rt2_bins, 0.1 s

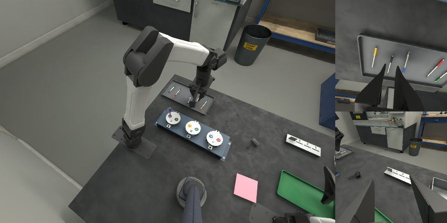R 283 -368 128, 80 53 -27, 58 -80 14, 75. L 381 155 41, 23 0 -97, 2 100 0, 23. Camera -99 36 633, 48 28 -83, 51 -86 0

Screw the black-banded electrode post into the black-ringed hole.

0 128 128 128 128 128 128 0 129 128 122 128 128 129 200
